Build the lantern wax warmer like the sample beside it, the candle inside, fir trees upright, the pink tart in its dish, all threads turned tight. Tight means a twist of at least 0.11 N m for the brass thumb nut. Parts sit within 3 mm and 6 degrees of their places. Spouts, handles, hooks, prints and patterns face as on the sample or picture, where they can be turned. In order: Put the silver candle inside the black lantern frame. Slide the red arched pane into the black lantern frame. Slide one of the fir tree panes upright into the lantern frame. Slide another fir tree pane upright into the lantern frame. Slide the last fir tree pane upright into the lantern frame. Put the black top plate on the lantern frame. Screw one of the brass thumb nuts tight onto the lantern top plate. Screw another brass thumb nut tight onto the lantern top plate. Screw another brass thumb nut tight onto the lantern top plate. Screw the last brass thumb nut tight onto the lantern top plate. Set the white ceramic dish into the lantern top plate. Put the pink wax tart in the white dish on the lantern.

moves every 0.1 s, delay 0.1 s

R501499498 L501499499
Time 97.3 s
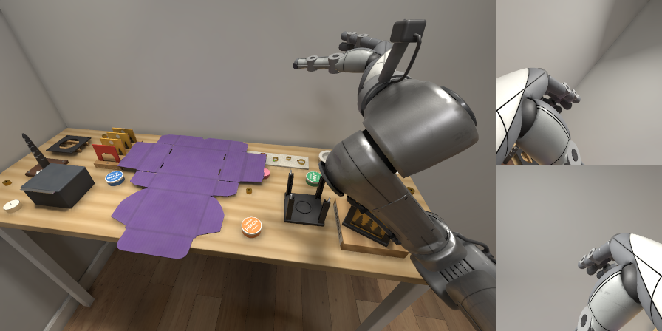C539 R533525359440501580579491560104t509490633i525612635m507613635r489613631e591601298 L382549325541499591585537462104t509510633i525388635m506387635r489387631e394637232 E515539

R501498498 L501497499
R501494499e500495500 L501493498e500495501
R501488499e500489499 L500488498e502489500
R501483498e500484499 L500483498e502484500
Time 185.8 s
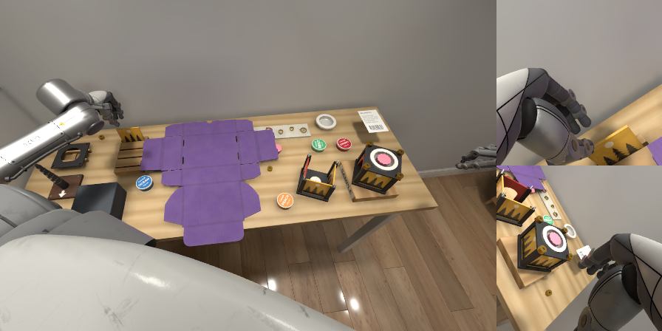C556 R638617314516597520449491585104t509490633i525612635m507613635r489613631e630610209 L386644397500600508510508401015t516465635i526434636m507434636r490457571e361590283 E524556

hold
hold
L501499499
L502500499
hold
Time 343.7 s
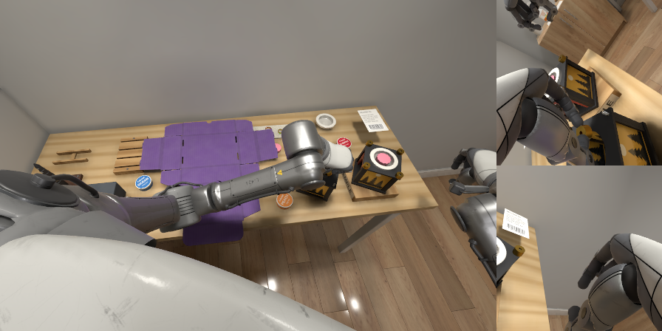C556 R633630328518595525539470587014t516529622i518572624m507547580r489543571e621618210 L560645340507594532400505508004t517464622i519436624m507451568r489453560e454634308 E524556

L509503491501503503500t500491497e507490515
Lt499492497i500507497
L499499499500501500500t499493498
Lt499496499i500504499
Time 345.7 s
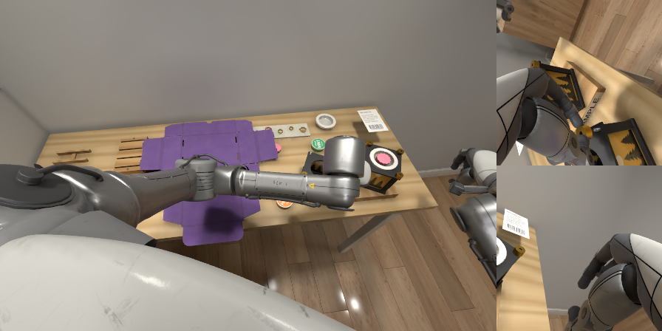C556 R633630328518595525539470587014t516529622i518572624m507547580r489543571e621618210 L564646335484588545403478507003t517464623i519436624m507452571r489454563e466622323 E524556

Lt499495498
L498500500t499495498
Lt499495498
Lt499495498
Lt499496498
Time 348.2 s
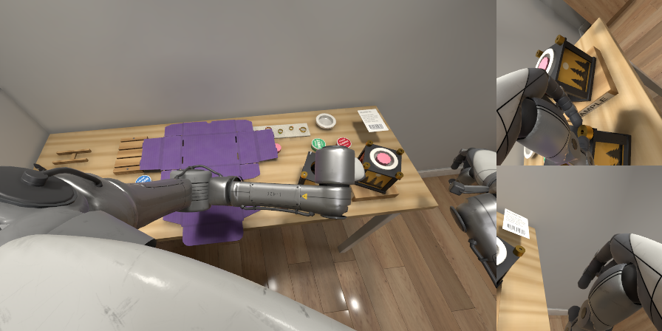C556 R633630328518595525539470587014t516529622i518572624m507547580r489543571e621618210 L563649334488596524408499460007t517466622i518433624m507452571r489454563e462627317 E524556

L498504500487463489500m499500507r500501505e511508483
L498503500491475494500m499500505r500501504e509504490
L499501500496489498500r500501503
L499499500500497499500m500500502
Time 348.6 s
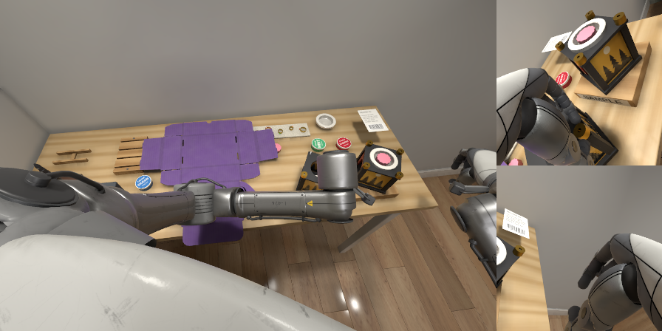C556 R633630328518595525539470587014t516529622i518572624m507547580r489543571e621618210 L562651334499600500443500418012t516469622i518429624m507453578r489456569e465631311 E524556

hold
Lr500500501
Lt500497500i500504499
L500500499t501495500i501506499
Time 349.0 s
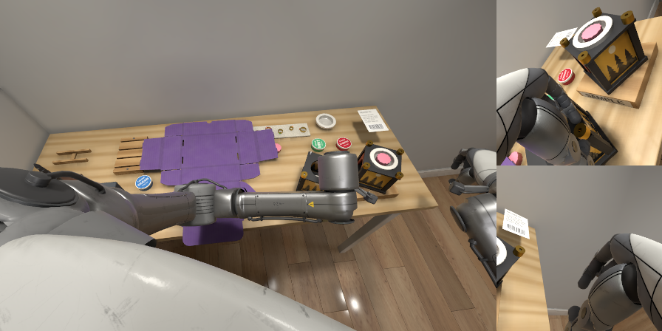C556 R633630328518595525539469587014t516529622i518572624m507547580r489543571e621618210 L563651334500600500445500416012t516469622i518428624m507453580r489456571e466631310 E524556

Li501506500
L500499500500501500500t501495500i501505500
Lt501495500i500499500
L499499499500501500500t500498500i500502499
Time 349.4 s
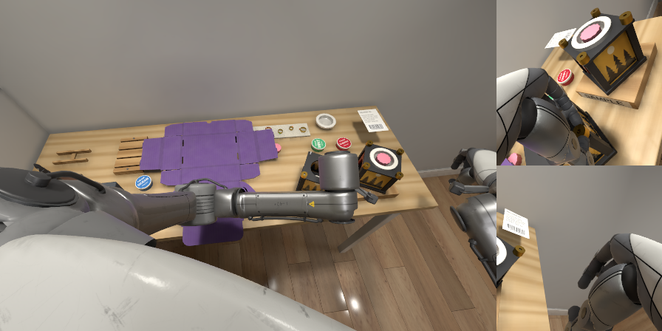C556 R633630328518595525539470587014t516529622i518572624m507547580r489543571e621618210 L563651334500600500445500417005t517465622i519433624m507453580r489456571e466631310 E524556

L499499499500502500500t501494498i501507497m500500498r500500498
L499499500500504500500t501491496i502512495m500500496r500500497
L499499500500509500500t501489495i502513494r500500497e492493514
L499499500500517500500t501488496m500500497r500500497e485489523
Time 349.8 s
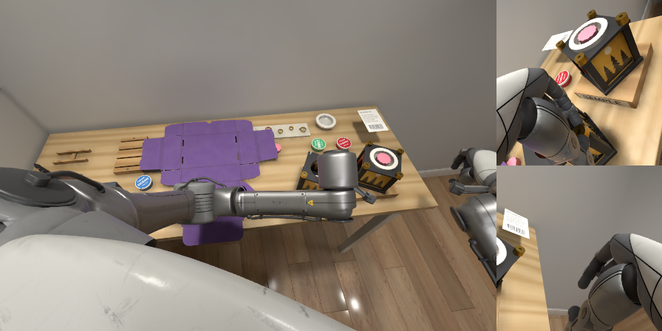C556 R633630328518595525539470587014t516529622i518572624m507547580r489543571e621618210 L563651334500600500440500420004t517464622i519434624m507453577r489456569e465631311 E524556

L499499499500527500500t501488496i502511495m500500497r500500497
L499499500500538500500t501488496m500500497r500500497
L499499500499546499500t501488496m500500497r500499497e474470542
L499499500499548499500t501488496m500500497r500499497
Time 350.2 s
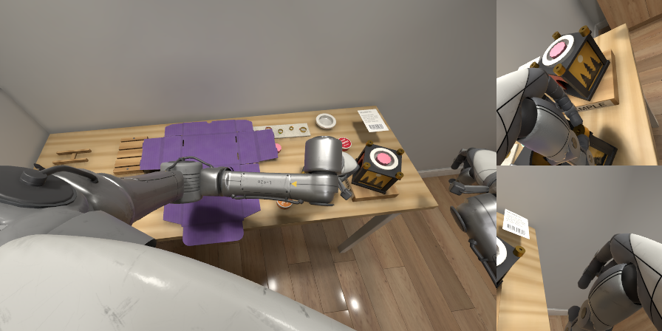C556 R633629328518595525539469587014t516529622i518572624m507547580r489543571e621618210 L563651334499600501410499456003t517464622i519435623m507453573r489456566e457625322 E524556

L500499499499549500500t501488496m500500497r500499497
L500499499499549500500t501488496m500500497r500499497
L500499499498548500500t501488496m500499497e511453534
L500498499498548500500t501488496r500499498
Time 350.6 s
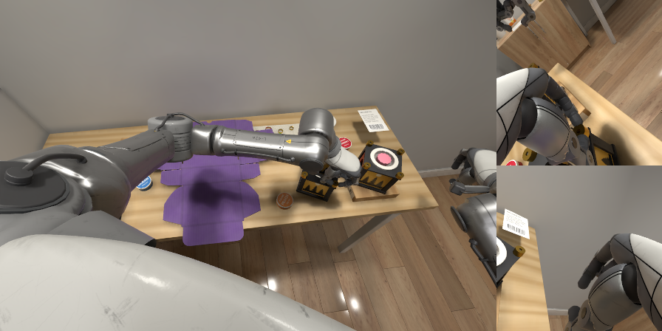C556 R633629327518595525539470587014t516529622i518572624m507547580r489543571e621618209 L564651334499600501407499536004t517464622i519435623m507453569r489454561e454601344 E524556

L500498499499549500500t501488496r500499499e532467516
L500498499499549500500t501488496m500499499
L500498499499548500500
L500499498499548500500
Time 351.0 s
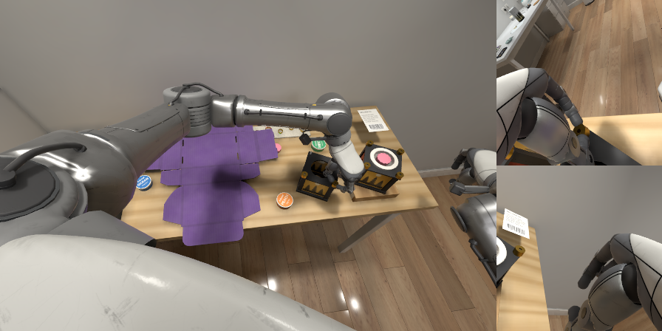C556 R633629327518595525539470587014t516529622i518572624m507547580r489543571e621618209 L564651334500600501447499585004t517464622i519435623m507451568r489454560e465591349 E524556

L499499498499549501500
L499499498500549501500e556478488
L499498498500545501500
L499498498500536501500
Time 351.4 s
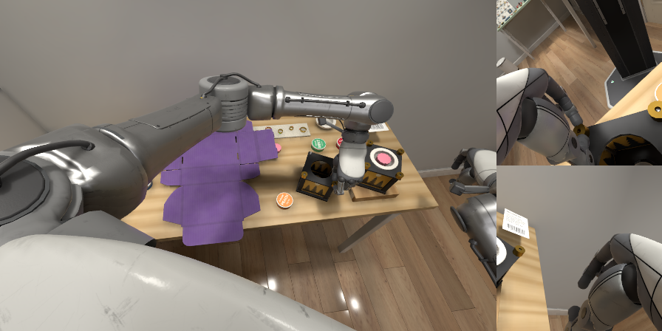C556 R633630327518595525539470587014t516529622i518572624m507547580r489543571e621618209 L564651333501600500517500599004t517463622i519435623m507451568r489454560e485583345 E524556

L499498498500524501500
L499498498501512501500
hold
hold
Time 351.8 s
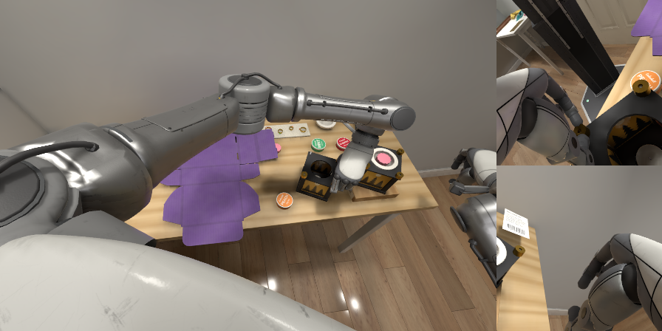C556 R633630327518595525539470587014t516529622i518572624m507547580r489543571e620618209 L563651333501600500545500589004t517463622i519435623m507451568r489454560e495580341 E524556

L499499499500499501500t501493498i501506498
L499499499500498501500t500499500i500501500
L499498498500493500500t500501500i500499500
L499497499500485500500
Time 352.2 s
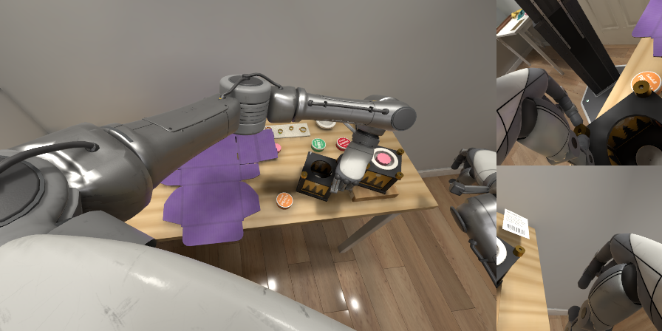C556 R633629327518595525539469587014t516529622i518572624m507547580r489543571e620618209 L564651333500600500543500590005t517464622i519434624m507451568r489454560e496580341 E524556

L498496500501470500500t500501499i500499499e475504512
L498496500501456500500i500499500e459507517
L497497500500451499500t499504500i499496500e451512516
L497499501499450499500m500501504r500501503
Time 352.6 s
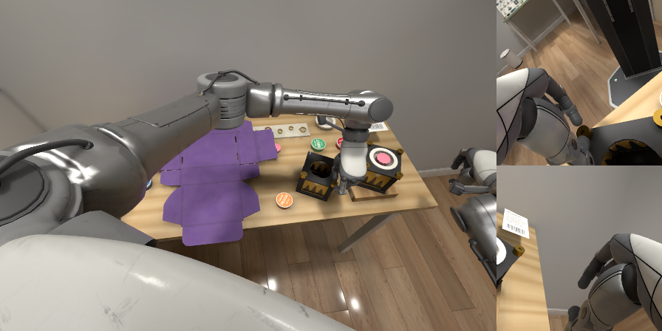C556 R633630327518595525539470587014t516529622i518572624m507547580r489543571e620618209 L564650333499600501493499600007t517466622i519433623m507451568r489454560e484582347 E524556

L498499501499449499500m500502507r500502506
L498499500500449499500m500502508r500503507
L498499499501449499500m500501508r500502507
L498500499500449498500r500501505
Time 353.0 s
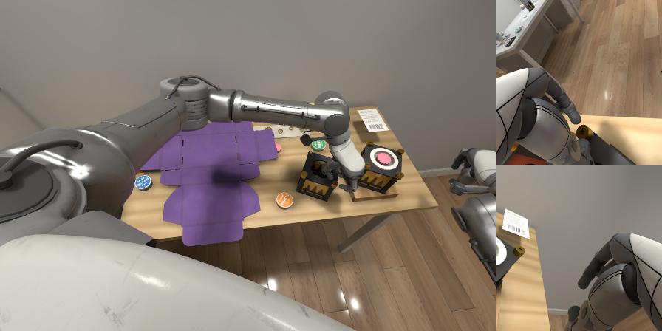C556 R633629327518595525539470587014t516529622i518572624m507547580r489543571e621618209 L563650334498600501420498559011t516469622i518429624m507453576r489457568e459590351 E524556

L498499499500449498500m500500504e472540480
L497499499501450499500
L498500499501449499500r500500501
L499500499501448499500
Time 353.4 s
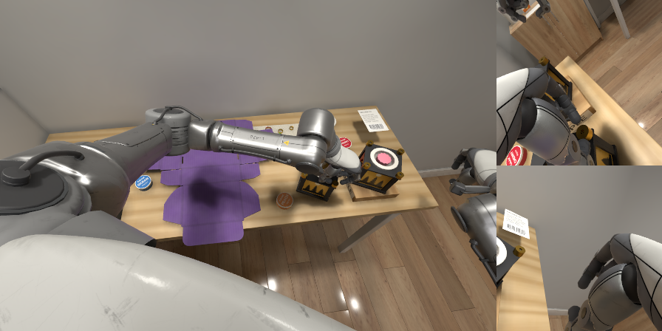C556 R633629327518595525539470587014t516529622i518572624m507547580r489543571e621618209 L563649334498600499400498497011t516469622i518429624m507454580r489457571e452603344 E524556

L499500499502449499500
L499501499502450500500
L499502498502458501500
L498503498502469501500
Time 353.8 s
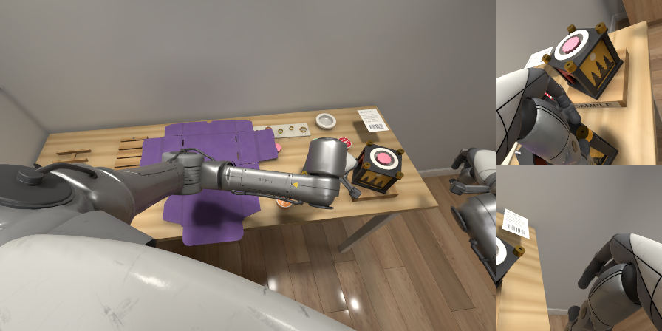C556 R633629327518595525539470587014t516529622i518572624m507547580r489543571e621618210 L563650334500600499429499430011t516469622i518429624m507454580r489457571e458621327 E524556

L498502500502482500500
hold
hold
L498499499500500501500
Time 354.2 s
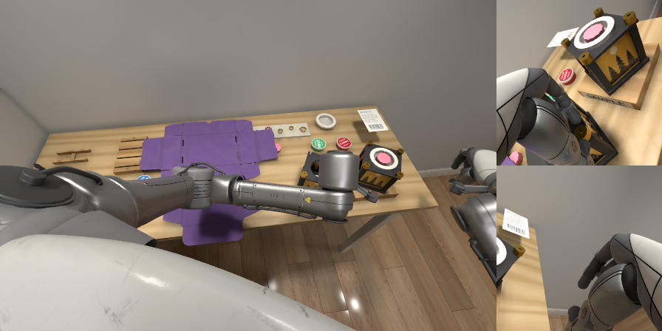C556 R633629328518595525539470587014t516529622i518572624m507547580r489543571e621618210 L563651334500600500446500416011t516469622i518429624m507454580r489457571e464626319 E524556

L499499499
hold
L499499499t500498500i500502500
L499500498t501495500i500505500
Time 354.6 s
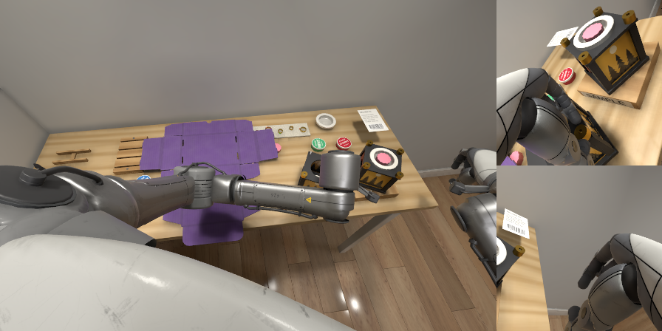C556 R633629328518595525539470587014t516529622i518572624m507547580r489543571e621618210 L563651334499600500446500416011t516469622i518429624m507454580r489457571e464626319 E524556

L499500497
Lt501495500i501505500
L499499499500501500500t501495500i500501500
Lt500499500
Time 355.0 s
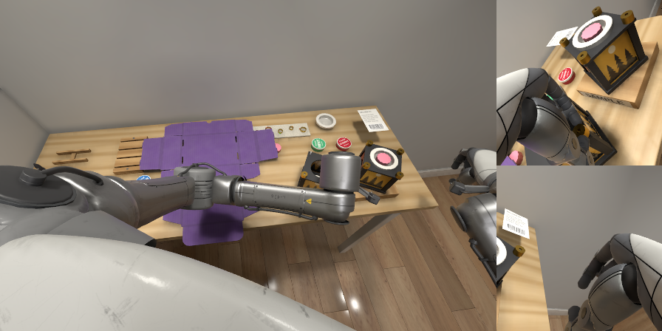C556 R633629328518595525539470587014t516529622i518572624m507547580r489543571e621618210 L563651334499600500446500416005t517464622i518433624m507454580r489457571e465626319 E524556

L499499499500502499500t500496498i501506497m500499499r500500499
L499500499500504499500t501492497i502510495m500500497r500500497
L499500499500506500500t501489496i502513494m500500496
L499499500500513500500t501491497i502511496r500500497
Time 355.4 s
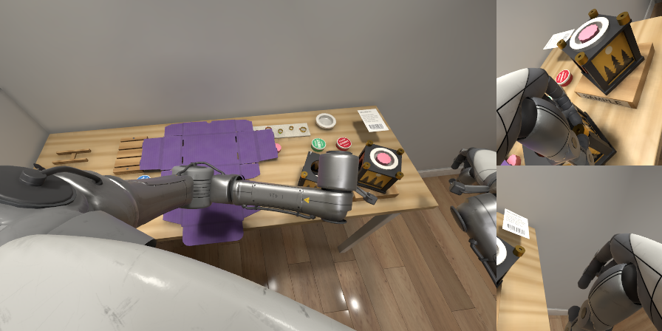C556 R633629327518595525539470587014t516529622i518572624m507547580r489543571e621618210 L563651333500600500442500418003t517463622i519433623m507453578r489457570e464626319 E524556

L499499500500522500500t500495499i501507498m500500497r500500497e483487520
L499499500500534500500t500494498m500500497r500500497
L499499500500544500500t500493498i501507497m500500497r500500497
L499499500499548500500t500492497i501508496m500500497r500499497
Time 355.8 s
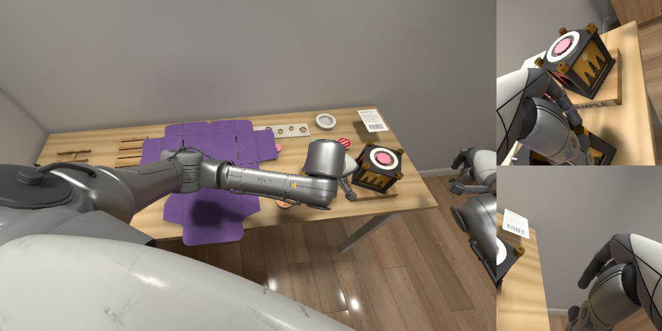C556 R633629328518595525539469587014t516529622i518572624m507547580r489543571e621618210 L563651334499600501414499448004t517464622i518434624m507453574r489457566e457620328 E524556

L499499500499549499500t501491497i502510496m500500497r500499497
L499499500499549499500t501489496m500500497r500499497
L500499500499548500500t501489496i502510495m500500497
L500499501499548500500t501489496m500499498r500499498
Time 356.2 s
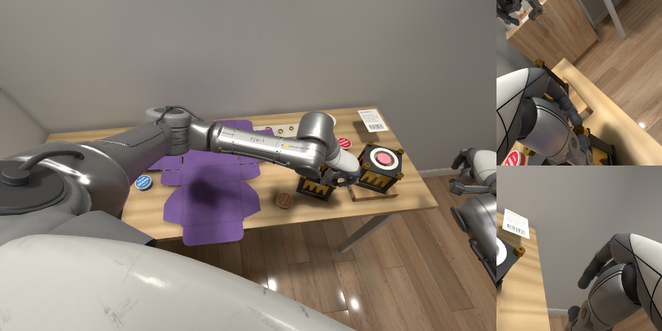C556 R633629327518595525539469587014t516529622i518572624m507547580r489543571e621618209 L564651333499600502404499529004t517464622i519435623m507453570r489456562e453596348 E524556

L500499501498548500500t501488497i501510496m500499498e531461517
L500498500499549500500t501488496m500498499r500498499
L500498499499549500500t501489497m500499499
L500499499499549501500t501489496
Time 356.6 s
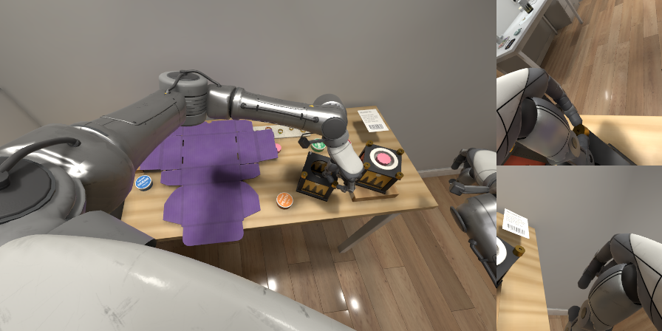C556 R633630327518595525539469587014t516529622i518572624m507547580r489543571e621618209 L563651334500600501440499580004t517463622i518434623m507452568r489454561e463585352 E524556

L500498499499549501500
L500498498499549501500
L500499498500548501500
L499499498500540501500
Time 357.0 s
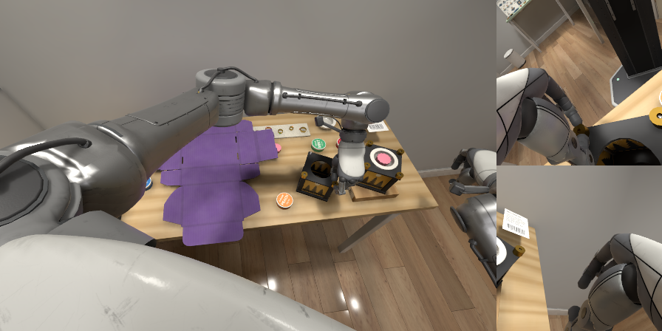C556 R633630327518595525539470587014t516529622i518572624m507547580r489543571e621618209 L563651334501600500510500600004t517463622i518434623m507451568r489453560e484581347 E524556

L499498498500530501500
L499498498501516501500e520494491
L499498499501505501500
hold
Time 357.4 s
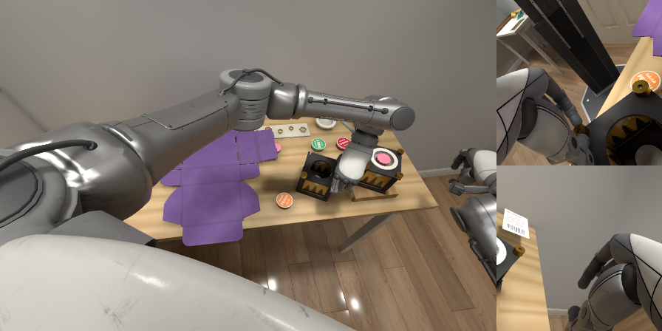C556 R633630327518595525539470587014t516529622i518572624m507547580r489543571e620618209 L563651334500600500544500590004t517463622i518434624m507451568r489453560e495578342 E524556

hold
L499499498t501492497i502508496
L499499498500498500500t500497499i500503499
L499498499500493500500t500501500i500499500
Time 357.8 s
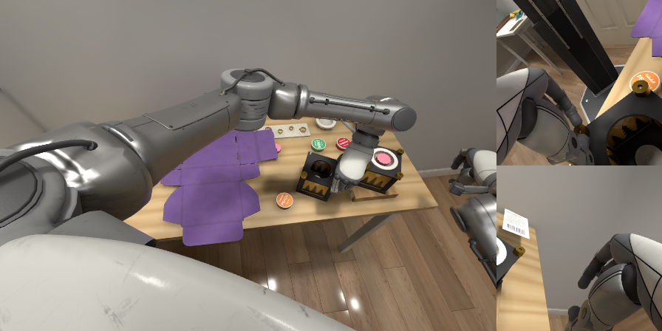C556 R633630327518595525539470587014t516529622i518572624m507547580r489543571e620618209 L563651333500600500544500590004t517463622i519434624m507451568r489453560e496578342 E524556

L499496499500485500500
L499496499500470500500t500501500i500499500
L498496500500456500500t500501500i500499500e459508517
L497498501500450499500t500503500i500497500e450508518
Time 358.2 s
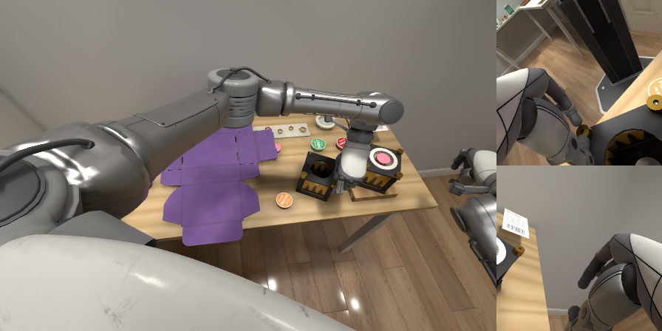C556 R633630327518595525539470587014t516529622i518572624m507547580r489543571e620618209 L563650333499600501511499599006t517465622i518433624m507451568r489453560e489579345 E524556

L497499501500448499500t499504500i499496500m500500501r500501501
L497499500500448499500m500501506r500502505
L498499500500448499500r500501506
L498500499500448498500m500500506r500501506
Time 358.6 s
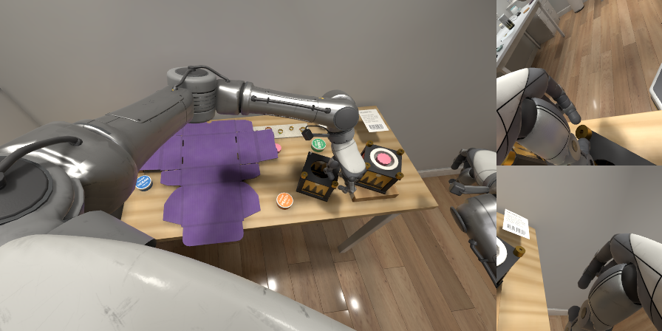C556 R633630327518595525539470587014t516529622i518572624m507547580r489543571e621618209 L564650334498600501438498579011t517469622i518429624m507452571r489455563e468583352 E524556

L498500498500449498500m500500506r500501506
L498499497500450498500m500500506
L498499498501449498500r500501503e483553471
L499499498501448499500
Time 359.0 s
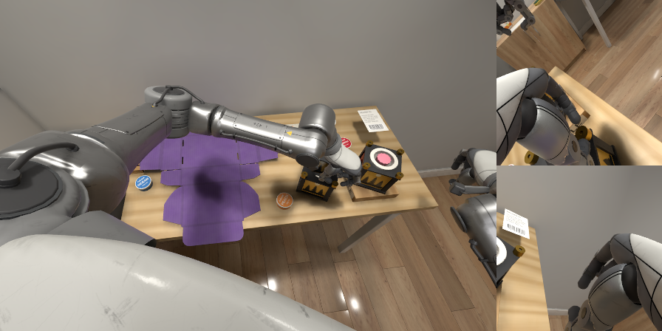C556 R633630327518595525539470587014t516529622i518572624m507547580r489543571e621618209 L563650334498600499401498513012t516469622i518429624m507453579r489456570e453593350 E524556

L499499499501448499500m500500501
L499500499502447499500
L499501498502449500500
L498503498502458501500e531525468
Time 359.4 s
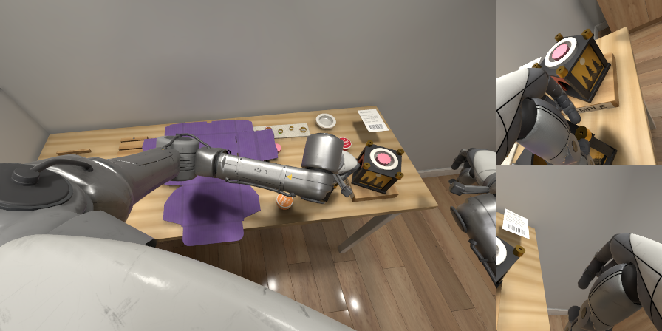C556 R633630327518595525539470587014t516529622i518572624m507547580r489543571e621618209 L563650333500600499420499439012t516469622i518429624m507453580r489457571e455615333 E524556

L498503499502468501500
L498502499501482500500
L498501499501494500500
hold
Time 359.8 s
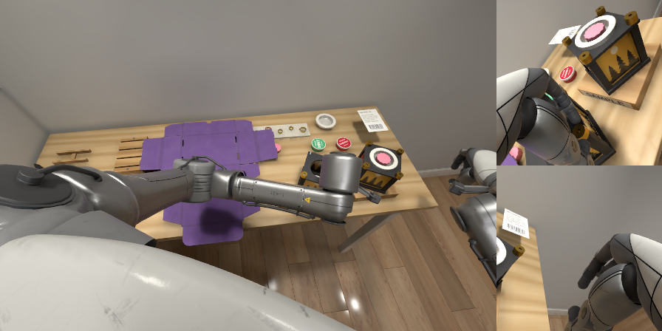C556 R633630328518595525539470587014t516529622i518572624m507547580r489543571e620618210 L563651333500600500450500413012t516469622i518429624m507453580r489457571e464623322 E524556

hold
hold
L500498499e505511484
Le508522466
